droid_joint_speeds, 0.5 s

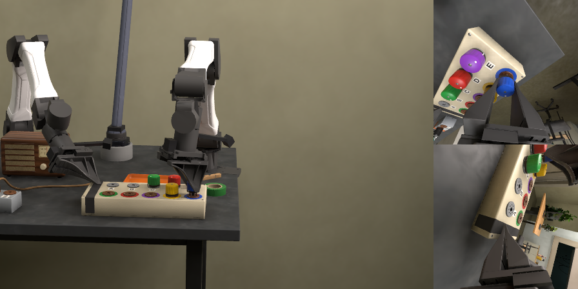R joints 39 24 115 -15 82 75, 428 77 59, 55 62 -56, 24 52 82, 0. L joints -3 31 74 70 83 -55, 464 336 77, 10 -13 -99, 79 61 0, 30. Camera 2120 641 618, -96 -15 -25, -16 99 2

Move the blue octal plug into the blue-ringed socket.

[0.00, 0.00, 0.00, 0.00, 0.00, 0.00, 1.00, 0.00, 0.00, 0.04, -0.04, 0.00, -0.01, 0.66]
